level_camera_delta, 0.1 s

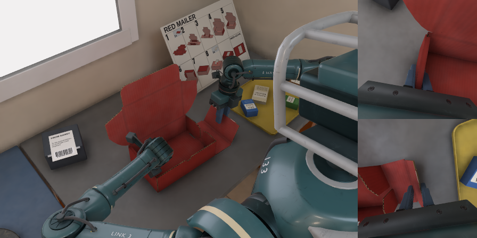R 147 782 816, -9 99 -7, 79 11 61, 20. L -127 814 616, -33 86 38, 78 3 62, 10. Base. Camera 836, -1 69 72, 100 1 0

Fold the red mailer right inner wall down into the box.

R492508495498500502488 L501516499500498503499 B500500500
